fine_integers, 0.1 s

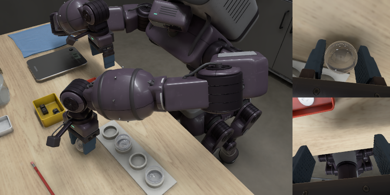R 594 -54 110, 0 0 -100, 0 -100 0, 94. L 801 204 28, 12 4 -99, 28 -96 0, 47. Camera 902 692 628, -41 -61 -67, -83 56 -1
59407,-5446,10980,-31384,10,26,9400,80146,20409,2787,-30814,-4357,-2018,4697

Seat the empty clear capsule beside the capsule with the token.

59400,-5428,10975,-31385,12,26,9400,79871,20350,4588,-30684,-5024,-2008,4500
